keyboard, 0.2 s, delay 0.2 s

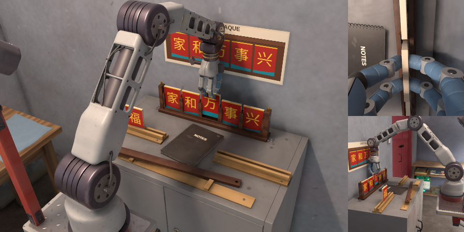R 103 696 1161, -1 100 0, 52 1 85, 1, tips 18 -9 145, 18 8 145, -18 9 145, -18 -9 145. Base. Camera 837, -3 56 82, 100 6 0

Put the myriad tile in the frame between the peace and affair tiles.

> f5 x1 thumb 0 -7 5 index 0 8 6 middle 0 8 6 ring 0 -8 6
